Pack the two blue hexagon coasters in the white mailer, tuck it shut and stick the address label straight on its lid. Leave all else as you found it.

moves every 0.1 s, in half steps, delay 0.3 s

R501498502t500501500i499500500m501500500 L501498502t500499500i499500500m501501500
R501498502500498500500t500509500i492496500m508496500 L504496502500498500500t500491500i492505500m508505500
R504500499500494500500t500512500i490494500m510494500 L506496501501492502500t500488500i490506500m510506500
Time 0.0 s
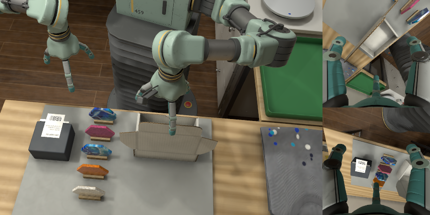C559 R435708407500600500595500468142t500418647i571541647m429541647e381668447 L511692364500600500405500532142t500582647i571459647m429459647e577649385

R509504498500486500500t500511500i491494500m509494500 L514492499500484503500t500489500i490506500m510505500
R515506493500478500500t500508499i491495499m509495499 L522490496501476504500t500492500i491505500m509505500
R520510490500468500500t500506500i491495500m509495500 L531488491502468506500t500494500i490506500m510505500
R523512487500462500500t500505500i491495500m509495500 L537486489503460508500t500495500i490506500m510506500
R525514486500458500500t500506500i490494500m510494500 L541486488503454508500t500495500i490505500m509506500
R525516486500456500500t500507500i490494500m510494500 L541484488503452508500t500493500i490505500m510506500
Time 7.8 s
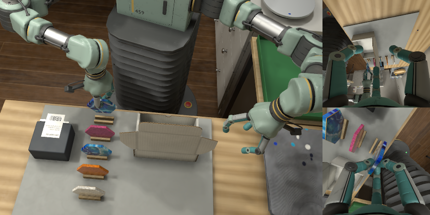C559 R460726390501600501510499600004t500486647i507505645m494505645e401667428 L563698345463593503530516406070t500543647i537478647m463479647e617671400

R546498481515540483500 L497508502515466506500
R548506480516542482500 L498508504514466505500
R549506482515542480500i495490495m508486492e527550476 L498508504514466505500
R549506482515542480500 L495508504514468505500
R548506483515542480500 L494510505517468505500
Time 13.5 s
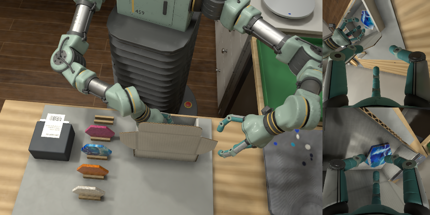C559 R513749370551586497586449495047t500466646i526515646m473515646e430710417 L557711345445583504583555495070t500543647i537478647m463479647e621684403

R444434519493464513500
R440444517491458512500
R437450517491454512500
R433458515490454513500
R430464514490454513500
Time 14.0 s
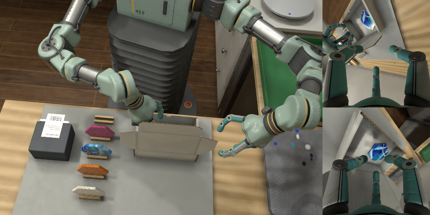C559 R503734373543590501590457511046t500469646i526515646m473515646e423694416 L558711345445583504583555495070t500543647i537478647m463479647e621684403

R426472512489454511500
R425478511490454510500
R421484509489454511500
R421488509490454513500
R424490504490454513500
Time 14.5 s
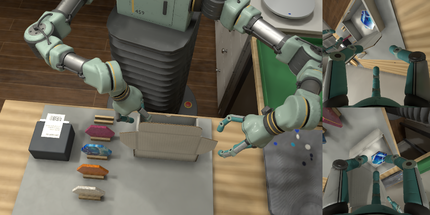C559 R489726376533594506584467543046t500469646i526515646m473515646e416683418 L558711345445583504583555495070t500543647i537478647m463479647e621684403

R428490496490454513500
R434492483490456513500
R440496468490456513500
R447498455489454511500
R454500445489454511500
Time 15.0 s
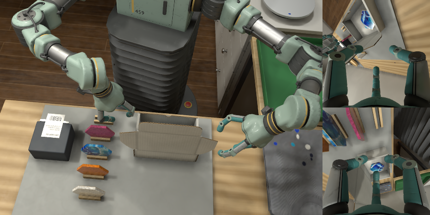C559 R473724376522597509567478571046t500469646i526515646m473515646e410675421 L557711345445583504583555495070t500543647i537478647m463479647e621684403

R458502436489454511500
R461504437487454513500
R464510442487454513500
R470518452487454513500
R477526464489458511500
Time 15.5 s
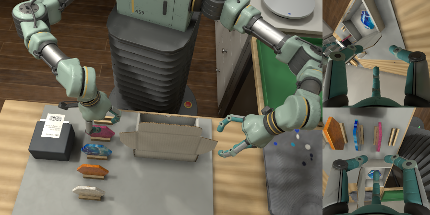C559 R462725365512599507542488590046t500469646i526515646m473515646e416669419 L558711345445583504583555495070t500543647i537478647m463479647e621684403

R486532478490464510500
R491530489493472508500
R496526498495482507500
R498514501497490502500
R499506506
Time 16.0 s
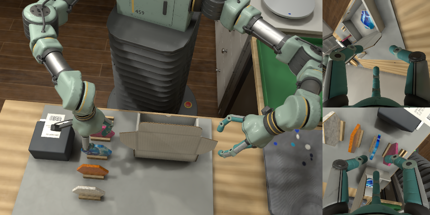C559 R457730356502600502513498599046t500469646i526515646m473515646e421670417 L558711345445583504583555495070t500543647i537478647m463479647e621684403

R498500504
hold
hold
R500506503t500503500i496498500m504498500
R500514503
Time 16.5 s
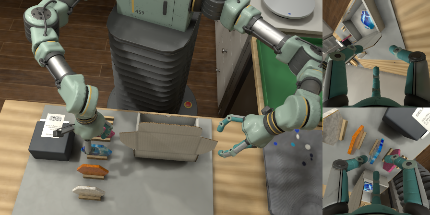C559 R456733355500600500507500600046t500469646i526515646m473515646e421671417 L558711345445583504583555495070t500543647i537478647m463479647e621684403

R498528504t500503500i496498500m504498500
R498538504t500503500i496498500m504498500
R498544504t500503500i496498500m504498500
R498544504t500503500i496498500m504498500
R500532503t500503501i496497500m504498500
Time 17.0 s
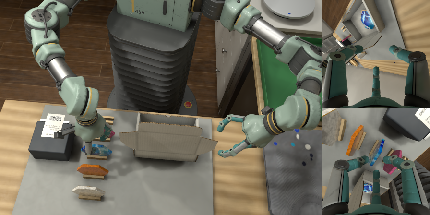C559 R456737355500600500507500600037t500472646i522513646m478513646e420673417 L558711345445583504583555495070t500543647i537478647m463479647e621684403

R501522504t500503501i496497500m504498500
R500510503t500504500i496497500m504498500
Rt500505500i496498500m504497500
R498498504t500505500i496498500m504497500
Rt500505500i496498500m504497500
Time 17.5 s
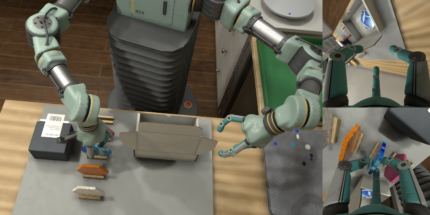C559 R457744355500600500507500600025t500477647i516509646m483510646e420678416 L557711345445583504583555495070t500543647i537478647m463479647e621684403

Rt500505500i496498500m504498500
Rt500505500i496497500m504498500
Rt500501500i496497500m504497500
Rt500499500i500499500m505497500
Rm505496499
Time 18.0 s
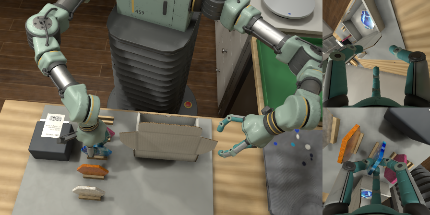C559 R456744355500600500507500600012t500484647i511507647m488507647e420678416 L558711345445583504583555495070t500543647i537478647m463479647e621684403

Ri501500499m506496499
Rt500505498i495497498m504497497
Rt500510496i489494495m509494494
Rt500515493i484491491m513491490
Rt500515493i486491491m514490490
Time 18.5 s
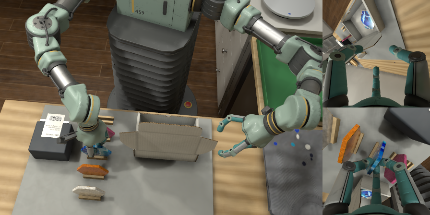C559 R456744355500600500507500600009t500482647i510506646m493505647e420678416 L558711345445583504583555495070t500543647i537478647m463479647e621684403

R500494503m514490490
R500488503
R500474503
R500460503m513489490
R501438504
R499420506
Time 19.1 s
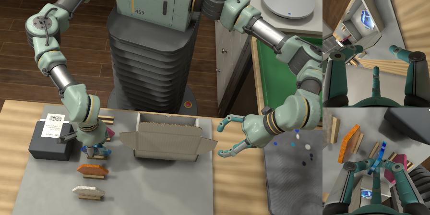C559 R456743355500600500507500600004t500485647i506505645m495504646e420677416 L557711345445583504583555495070t500543647i537478647m463479647e621684403

R502406509502502499500i486491490m514490489
R506406511503508498500
R514416517505514493500
R521434527510522490500e510480500
R528454536512530486500e498494501
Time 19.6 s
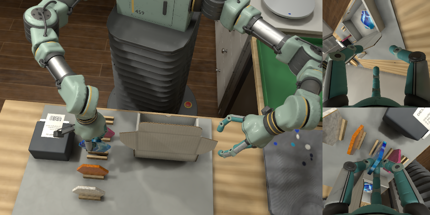C559 R457729356500600500508500600004t500485647i506504645m495504646e421667417 L558711345445583504583555495070t500543647i537478647m463479647e621684403

R532472544515536483500
R536482546516540482500
R538486549516542482500
R538486549516542482500
R538488549516542482500
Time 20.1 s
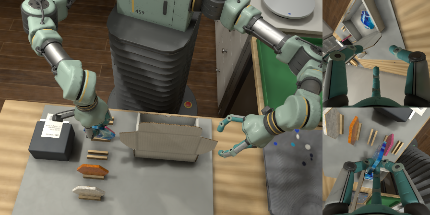C559 R462718362510599507526491596004t500485647i506504645m495504646e419665418 L558711345445583504583555495070t500543647i537478647m463479647e621684403

R540490545515542480500
R541492539517542479500
R545496528515542480500
R548502519518542481500
R551508511516542482500
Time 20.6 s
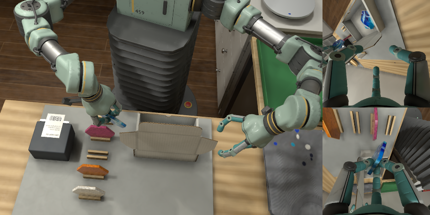C559 R471716371526596513551476582004t500485647i506504645m495504646e414670420 L558711345445583504583555495070t500543647i537478647m463479647e621684403

R554512504516542482500
R556514500515542480500
R556516497515542480500
R556516497517542479500
R559516497515542480500
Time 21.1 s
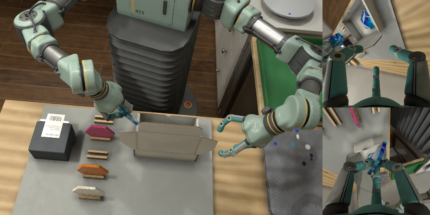C559 R482718373542590513569459560004t500485647i506504645m495504646e414680419 L558711345445583504583555495070t500543647i537478647m463479647e621684403

R559514497516542482500
R559514497516542482500
R556514497516542482500e520566500
R556516497515542480500
R554514498515540480500
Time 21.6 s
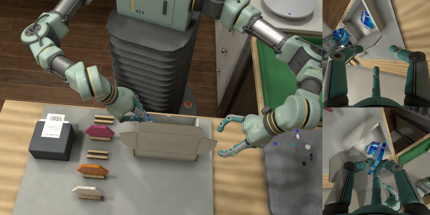C559 R495721372557582508576444532004t500485647i506504645m495504646e416692418 L557711345445583504583555495070t500543647i537478647m463479647e621684403

R550512499514536482500
R540508499512530486500
R528506501508522491500
R517502502505514493500i486491491m514491491
hold
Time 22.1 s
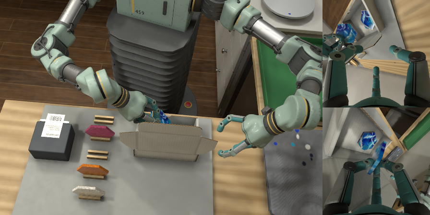C559 R507725370568573499573432503004t500485647i506504645m495504646e420704419 L558711345445583504583555495070t500543647i537478647m463479647e621684403

hold
R500498503
hold
hold
R502506503
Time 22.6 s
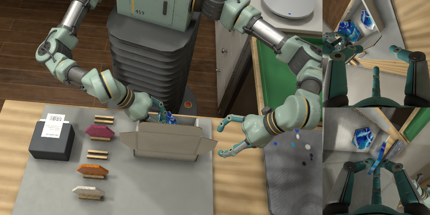C559 R510726370571571495570429495004t500485647i506504645m495504646e421707419 L557711345445583504583555495070t500543647i537478647m463479647e621684403

R510520503
R520540502
R527558502
R530568499
R528570501
R524562501
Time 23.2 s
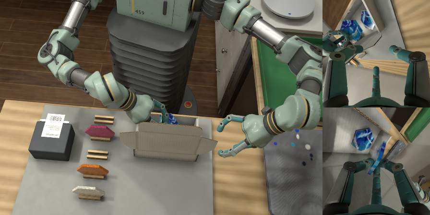C559 R513731370571571495570429495004t500485647i506504645m495504646e423710419 L558711345445583504583555495070t500543647i537478647m463479647e621684403

R514550502
R507534502
R502520503
hold
hold
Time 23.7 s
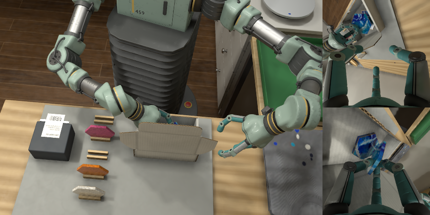C559 R518744369571571495570429495004t500485647i506504645m495504646e427718421 L558711345445583504583555495070t500543647i537478647m463479647e621684403

R498498504
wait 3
R498498501498500501500t500511495i489493493m511492493
R498502501500500503500t500504499i496498498m504497498
R500508503501500507500t500499500i501500500m499500500
R500514503500500510500t500498500i502501500m498501500
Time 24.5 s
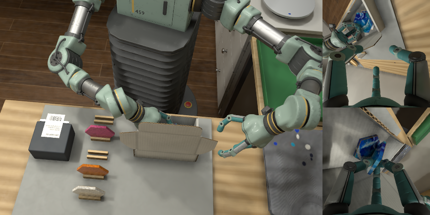C559 R518746370571571495570429495004t500485647i506504645m495504646e427719421 L558711345445583504583555495070t500543647i537478647m463479647e620684403

R500520503501500514500t500497499i503502499m497502499
R498524504501500517500t500497499i504502500m496502500
R495522504502500519500t500489499i513507501m486508500
R491518505500500520500t500482499i517509501m482509501
R485512504500500520500t500482499
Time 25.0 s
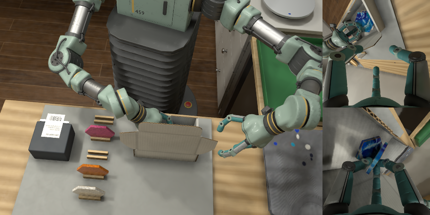C559 R518749369566575496575434495010t500481647i509506645m492506646e429717420 L558711345445583504583555495070t500543647i537478647m463479647e620684403

R481506505499498518500t500487499
R478490507498496517500m496502500
R475472510497494515500t500503500
R472450517494490515500t500509501
R469430519493486511500t500510501i501500500
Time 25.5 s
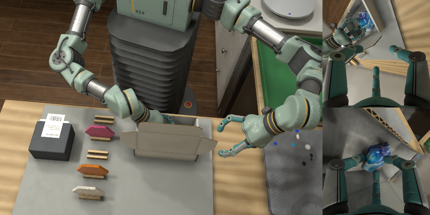C559 R515753370555583496583445495050t500459646i525515646m474515647e430712418 L558711345445583504583555495070t500543647i537478647m463479647e620684403

R460416521493486508500
R448408518495490504500
R431408516499496498500 L492496503
R416410510 L485496504
R406414503502504493500 L478496504
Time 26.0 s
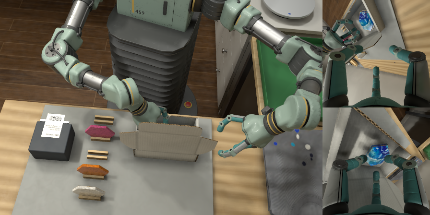C559 R509741373548588497588452504046t500468647i527515646m473516647e424701416 L558711345445583504583555495070t500543647i537478647m463479647e620684403

R401416494503506495500 L475498504
R404422478505508493500 L478498504
R410428464505508493500 L482498504
R427440443505508493500
R442450426505508493500
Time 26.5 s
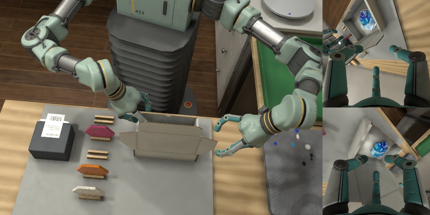C559 R491723373550586496586450502046t500469647i527515646m473516647e410690421 L554711345445583504583555495070t500543647i537478647m463479647e619684401

R465464416503506495500
R480474416502506496500
R493484432500504497500 L498496504
R496488452500504497500
R497494474
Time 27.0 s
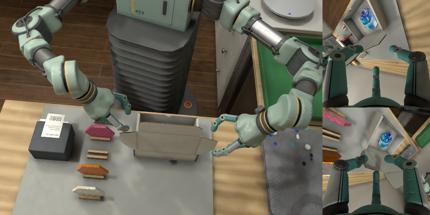C559 R478712359554584497584446496046t500469647i527515646m473516647e413681419 L553711345445583504583555495070t500543647i537478647m463479647e619684401

hold
hold
hold
hold
hold
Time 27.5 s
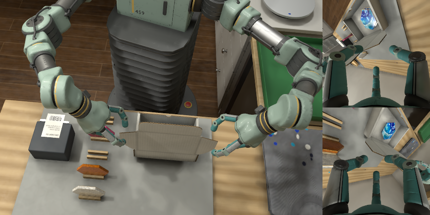C559 R477711350555583497583445494046t500469647i527515646m473516647e419679417 L553711345445583504583555495070t500543647i537478647m463479647e619684401

hold
R499498506
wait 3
R501498504t500492500i507504500m493504500 L495498504
R504500505t500488500i510506500m490506500 L492500503
R509502505 L488502504
R515504503 L482504504
R520506502 L480506503
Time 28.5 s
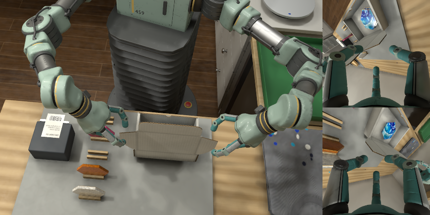C559 R478711350555583496583445494053t500465647i530517646m470517647e419679417 L553711345445583504583555495070t500543647i537478647m463479647e619684401

R522506503i501501500 L475506504
R527504502500502500500 L471504505500498500500
R530502502502504499500 L467502506503498500500
R532500503504506499500 L464500506504494499500
R531500501507510499500 L465500504507490499500
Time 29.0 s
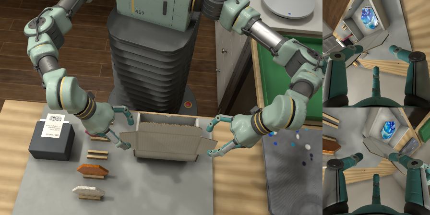C559 R481713350555583496583445494069t500457647i537521646m463521647e421680416 L549713345445583504583555495070t500543647i537478647m463479647e617685400

R524500501512518499500 L474500503512482499500
R513500500517526499500 L486500501517474499500
R502502503522534496500 L495500504521466501500
R497502505525536493500 L502502506525462503500
R493506511526538487500 L506504511527462509500
